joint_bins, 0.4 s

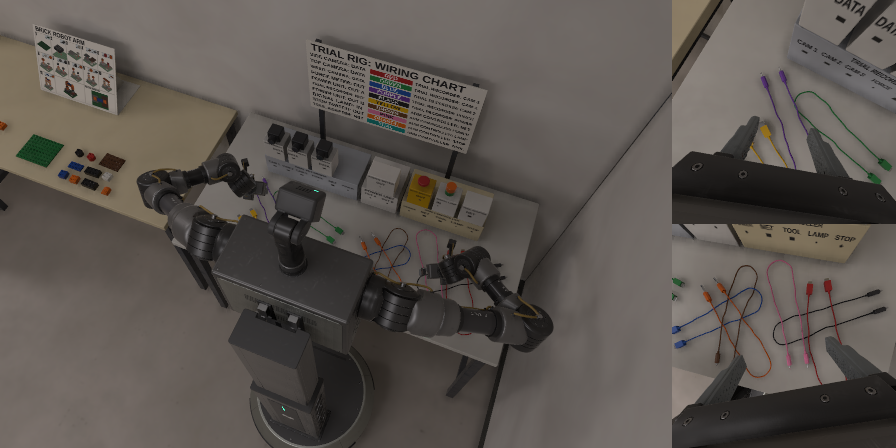R joints 38 67 -59 131 -66 -35 112, 391 -342 209, 33 16 -93, 42 -91 0, 110. L joints 39 58 -60 112 -64 -49 136, 479 391 165, 43 10 -90, 23 -97 1, 67. Torso joints 926. Base. Camera -400 -304 1874, 44 19 -88, 37 -93 -1

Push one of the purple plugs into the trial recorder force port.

128 128 128 128 128 128 128 255 130 124 128 122 124 126 136 140 128 128 128 128
